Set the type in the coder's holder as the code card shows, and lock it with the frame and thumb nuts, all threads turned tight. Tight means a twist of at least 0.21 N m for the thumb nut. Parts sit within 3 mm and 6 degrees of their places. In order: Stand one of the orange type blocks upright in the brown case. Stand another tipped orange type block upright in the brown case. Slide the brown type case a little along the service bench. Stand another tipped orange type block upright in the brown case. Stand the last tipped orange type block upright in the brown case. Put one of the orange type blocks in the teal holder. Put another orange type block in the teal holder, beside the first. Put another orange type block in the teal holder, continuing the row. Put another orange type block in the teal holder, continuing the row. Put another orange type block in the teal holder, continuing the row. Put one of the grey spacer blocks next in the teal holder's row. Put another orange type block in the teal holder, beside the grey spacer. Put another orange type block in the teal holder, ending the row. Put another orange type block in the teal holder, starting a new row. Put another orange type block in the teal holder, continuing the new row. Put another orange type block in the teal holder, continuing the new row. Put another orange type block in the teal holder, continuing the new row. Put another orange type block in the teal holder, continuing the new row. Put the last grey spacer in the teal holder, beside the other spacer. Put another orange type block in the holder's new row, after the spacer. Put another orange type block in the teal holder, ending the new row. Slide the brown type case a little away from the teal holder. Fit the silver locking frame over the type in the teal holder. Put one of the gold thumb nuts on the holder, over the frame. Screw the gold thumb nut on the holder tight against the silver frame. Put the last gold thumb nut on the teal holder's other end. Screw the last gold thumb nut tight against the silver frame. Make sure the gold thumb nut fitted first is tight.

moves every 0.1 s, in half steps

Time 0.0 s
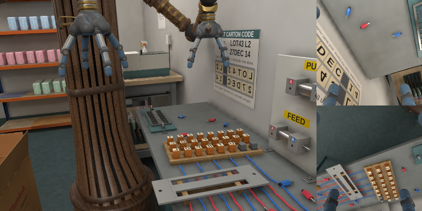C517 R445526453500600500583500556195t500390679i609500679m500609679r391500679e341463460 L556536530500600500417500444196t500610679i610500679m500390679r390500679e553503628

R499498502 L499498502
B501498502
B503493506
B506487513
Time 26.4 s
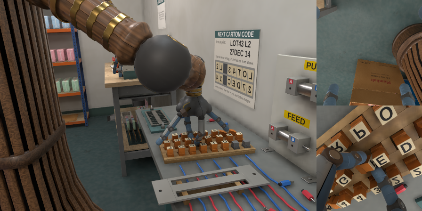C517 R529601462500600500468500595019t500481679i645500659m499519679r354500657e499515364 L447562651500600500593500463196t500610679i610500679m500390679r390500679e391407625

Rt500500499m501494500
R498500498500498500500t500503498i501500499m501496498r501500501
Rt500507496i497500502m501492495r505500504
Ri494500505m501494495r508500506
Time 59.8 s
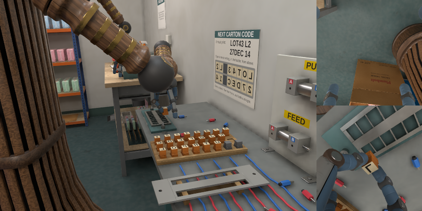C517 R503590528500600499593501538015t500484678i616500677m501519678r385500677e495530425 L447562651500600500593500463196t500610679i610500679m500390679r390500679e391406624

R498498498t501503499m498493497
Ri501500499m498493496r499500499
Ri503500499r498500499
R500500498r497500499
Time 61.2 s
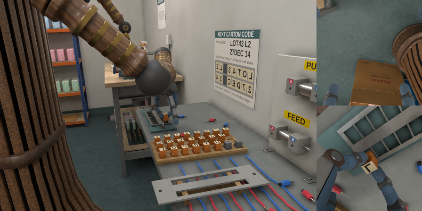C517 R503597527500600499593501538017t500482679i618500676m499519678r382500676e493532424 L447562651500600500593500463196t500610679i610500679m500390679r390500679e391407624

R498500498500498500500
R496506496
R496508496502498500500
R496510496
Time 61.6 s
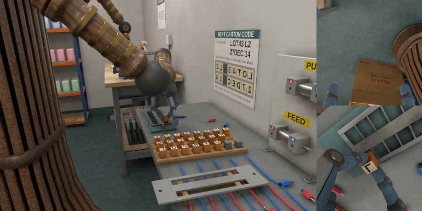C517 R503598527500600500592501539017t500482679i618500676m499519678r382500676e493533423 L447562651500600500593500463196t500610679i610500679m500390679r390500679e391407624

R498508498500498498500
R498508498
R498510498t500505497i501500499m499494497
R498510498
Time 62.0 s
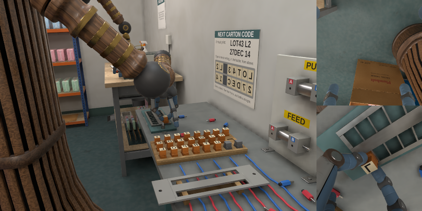C517 R503601527500600499592500540017t500482679i618500676m499519678r382500676e492533423 L447562651500600500593500463196t500610679i610500679m500390679r390500679e391407624

R498508498e504494504
hold
hold
Rt500504498
Rt500502499m500497499
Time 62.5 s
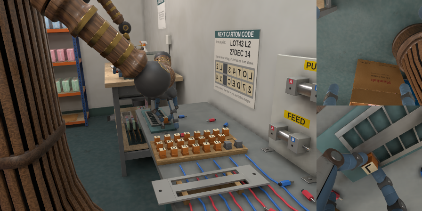C517 R503602527500600499592500540017t500483678i619500675m499519678r382500676e492533423 L447562651500600500593500463196t500610679i610500679m500390679r390500679e391406625

Rt500499500m500501500
hold
Rt500498500m500502500
Rt500498500m500502500
Rt500498500
Rt500497500i506500497r494500497
Rt500497500i515500492r483500490
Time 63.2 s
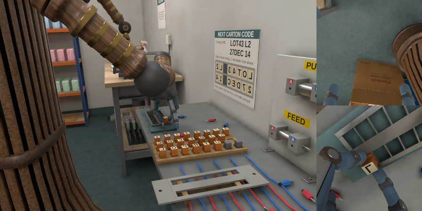C517 R503602527500600499592500540024t500479679i622500674m499522678r378500674e492533423 L447562651500600500593500463196t500610679i610500679m500390679r390500679e391406625

R498484498i517500490r483500490
R498466498i516500489r484500489
R501442486500494500500i513500490m501501500r488500491
R502424470500484500500r491500493
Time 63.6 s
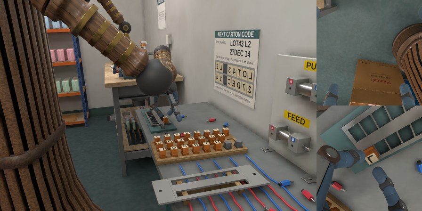C517 R503592525501600500590500543026t500477679i642500661m500523678r358500661e494532422 L447562651500600500593500463196t500610679i610500679m500390679r390500679e391406625

R503436438500466502500i505500496m500501501r495500495e529480449
R505468402498446502500i502500498r498500498e526484415
R506490380498436500500i501500499r497500497e517486393
R506496376498432502500r497500497e512482384
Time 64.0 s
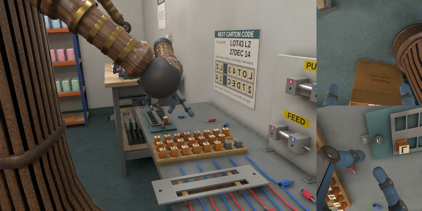C517 R505586504501600501565499576027t500477679i645500658m500524679r358500661e498529403 L447562651500600500593500463196t500610679i610500679m500390679r390500679e391406624

R506498376498430502500r495500496e512472384
R506500376498430502500e510464384
R508500376498432502500r496500496e506454384
R508500374496432502500r499500499e502446386
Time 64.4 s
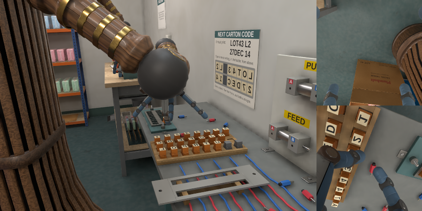C517 R506586477501600501518499598027t500477679i646500658m500523679r354500657e499521376 L447562651500600500593500463196t500610679i610500679m500390679r390500679e390407625

R506500374496432502500e498438386
R506500374498432502500e492432387
R506508382498436502500e485434397
R505520396498444502500e482442415
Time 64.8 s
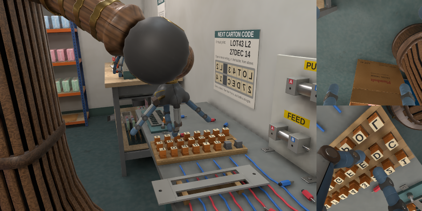C517 R508588451501600501468500595027t500477679i646500658m500523679r354500657e497507350 L447562651500600500593500463196t500610679i610500679m500390679r390500679e391407625

R502530430498462502500
R500534466498482502500
R499524488
R498510498500500500500
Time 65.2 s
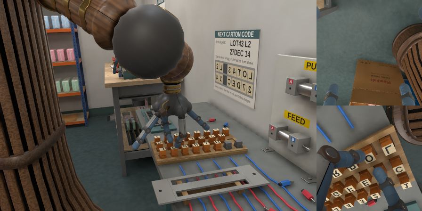C517 R508594445500600500455500589027t500477679i646500658m500523679r354500657e494504343 L447562651500600500593500463196t500610679i610500679m500390679r390500679e391407625

hold
hold
R498512496
R498528496
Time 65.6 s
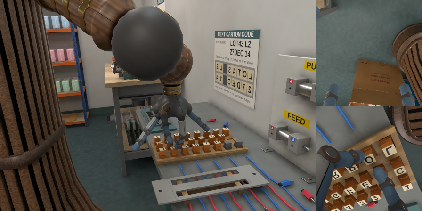C517 R508596444500600500456500590027t500477679i646500658m500523679r354500657e494504343 L447562651500600500593500463196t500610679i610500679m500390679r390500679e391407625

R500534498
R498528498t500502500m500497500
R498516498t500504500m500495500
Rt500504500m500494499
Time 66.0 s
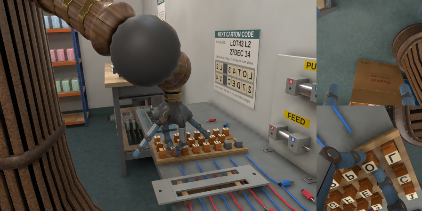C517 R509601444500600500456500590021t500480679i646500658m500520679r354500657e493507344 L447562651500600500593500463196t500610679i610500679m500390679r390500679e391407625

Rt500504500m500494499
Rt500501500m500499499
Rt500504497i498500501m500493496r502500502
Rt500508495i493500506m500486492r506500505
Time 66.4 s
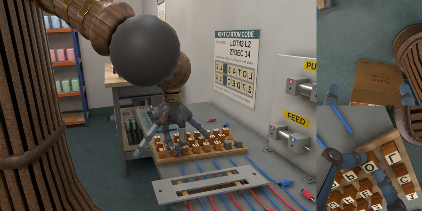C517 R508601444500600500456500590017t500481678i644500659m500518678r355500658e493507344 L447562651500600500593500463196t500610679i610500679m500390679r390500679e391407625

Rt500512493i492500506m500482490r507500506
R498496498t500511494i492500506m500484491r508500506
R498476498i492500506r508500506
R498452502500502500500i492500505m499484491r508500506
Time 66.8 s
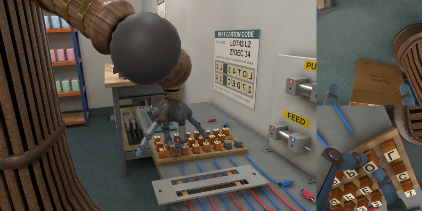C517 R509597444500600500456500590015t500482678i634500667m501517678r365500666e493506344 L447562651500600500593500463196t500610679i610500679m500390679r390500679e391407625

R497436526500514500500i492500505m498484491r508500505
R493432556500530500500i492500505r508500505
R491454592500548500500i492500505r508500505
R488482620500562500500i491500505r508500505e530560618
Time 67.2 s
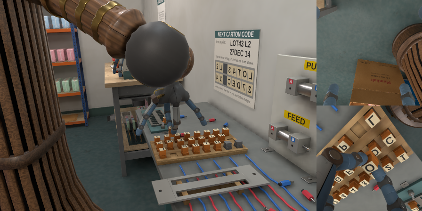C517 R507586460500600500483500598015t500482678i624500673m501517678r374500672e497509353 L446562651500600500593500463196t500610679i610500679m500390679r390500679e391407625

R487496634500570500500i491500504r508500504e523566633
R487498634500572500500i493500503m498484491e513564639
R487498632500570500500e503556638
R487498632502570498500r504500502e497546638
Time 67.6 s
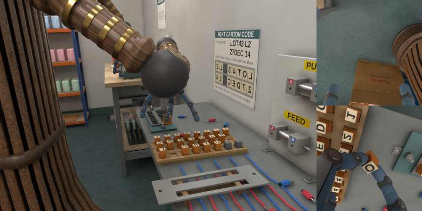C517 R505585489499600499536502593015t500482678i616500676m501517678r381500676e501523383 L447562651500600500593500463196t500610679i610500679m500390679r390500679e391407625

R487498630502570496500e495532634
R488498628502568496500e514496629
R488498628502568498500e532460626
R490498628502568498500e516466625
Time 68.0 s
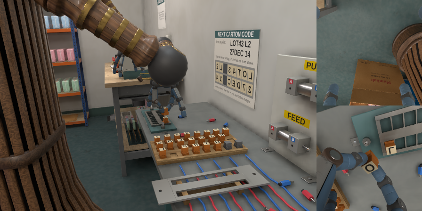C517 R503585518499600498579502562015t500482678i616500676m501517678r384500677e504522412 L447562651500600500593500463196t500610679i610500679m500390679r390500679e391407625

R492516610504558498500e489494606
R492538582504542496500
R494548542504522496500
R498546510504508498500
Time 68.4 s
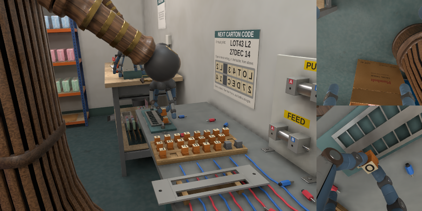C517 R502594533499600498592501538015t500482678i616500676m501517678r384500677e500523430 L447562651500600500593500463196t500610679i610500679m500390679r390500679e391406624

R500530498m497484491
R500512496
hold
hold
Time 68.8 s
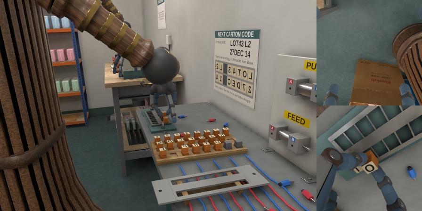C517 R502597533500600500593501538015t500482678i616500676m500517678r384500677e498525429 L447562651500600500593500463196t500610679i610500679m500390679r390500679e391406624

hold
hold
hold
R500502496
R500508496
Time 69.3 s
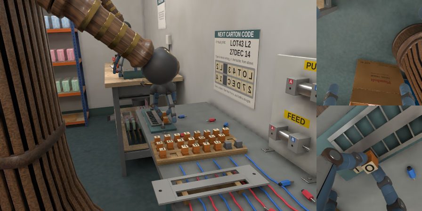C517 R502597533500600500592500538015t500482678i616500676m500517678r384500677e498525429 L447562651500600500593500463196t500610679i610500679m500390679r390500679e391406625

R500510496
R498508496
R498508498
R498510498
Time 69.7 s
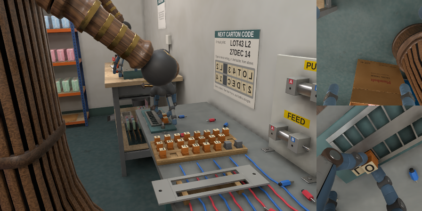C517 R502600533500600500592501538015t500482678i616500676m500517678r384500677e498526428 L447562651500600500593500463196t500610679i610500679m500390679r390500679e391406625

R498510498
R498508498
R498508498e504496506
R498506498
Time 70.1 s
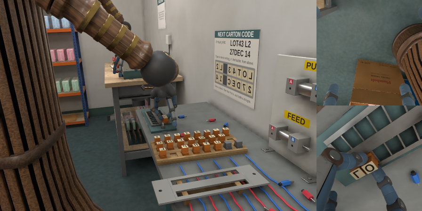C517 R502602533500600500592500538015t500482678i616500676m500517678r384500677e497526429 L447562651500600500593500463196t500610679i610500679m500390679r390500679e391406624

hold
hold
R498498498
hold
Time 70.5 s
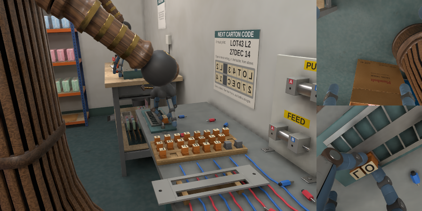C517 R502602533500600500593500538015t500482678i616500676m500517678r384500677e498526429 L447562651500600500593500463196t500610679i610500679m500390679r390500679e391407624

hold
hold
R498498498
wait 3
Rt501508496m498488494
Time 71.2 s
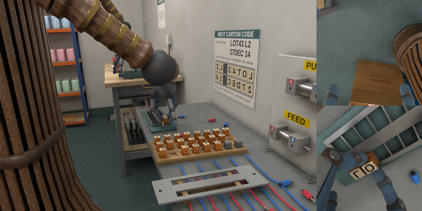C517 R502602533500600500592500538015t500482678i616500676m500517678r384500677e498526429 L447562651500600500593500463196t500610679i610500679m500390679r390500679e391407624

Rt500503499m499496498
Rt500499500m500501500
Rt500499500m500501500
Rt500498499m500502499
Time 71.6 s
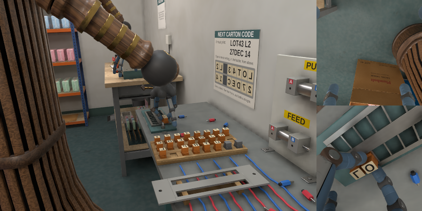C517 R502602533500600500592500538019t500481678i616500676m500519678r384500677e498526429 L447562651500600500593500463196t500610679i610500679m500390679r390500679e391407624

Rt500498499
Rm500502500
Rt500499500i505500498r494500497
R498496498t500499501i517500491m500502501r483500491
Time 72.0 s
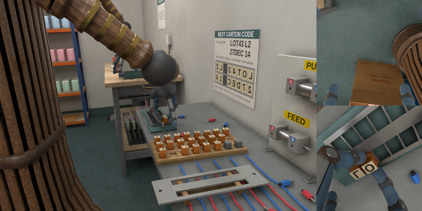C517 R502602533500600500592500538023t500479677i619500675m500521678r381500676e498526429 L447562651500600500593500463196t500610679i610500679m500390679r390500679e391407624

R498478498i520500488m500502501r483500490
R500456494500498500500t500499501i519500488r484500489
R507434478500488500500t500499501i513500491r486500490
R516424457500476500500i509500493m500501500r488500491e534468466
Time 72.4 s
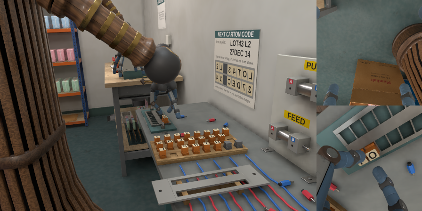C517 R503591530500600500590500544026t500477679i642500661m500522679r359500662e500524426 L447562651500600500593500463196t500610679i610500679m500390679r390500679e391407624

R534446424500458500500r492500494e537468434
R547478392500442500500i503500497e533474406
R552496378498434502500r498500498e526474391
R552498376498432502500e521470393
